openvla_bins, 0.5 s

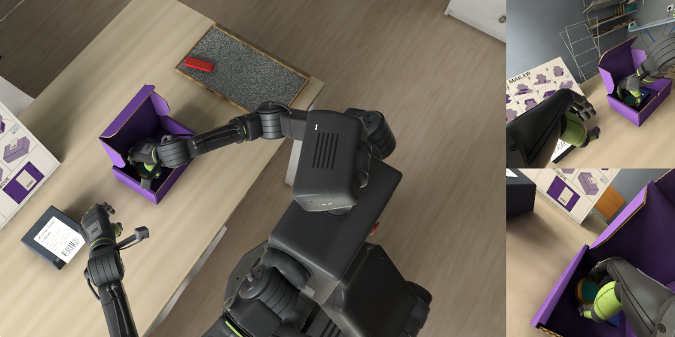R -300 1 1632, -5 42 90, -84 -51 19, 50, tips 15 14 124, 21 79 126, 4 79 125, -12 73 122, -27 74 109. L -342 125 1422, 9 3 100, 59 80 -7, 21, tips 15 -29 124, 22 -65 125, 4 -65 125, -13 -65 122, -27 -68 109. Base. Camera 2306, 4 -42 -91

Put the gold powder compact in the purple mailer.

128 128 128 128 128 128 184 127 106 130 129 144 129 128 142 129 128 140 128 128 139 128 128 128 128 128 128 128 57 128 128 128 128 128 128 128 128 128 128 128 128 128 128 128 128 128 128
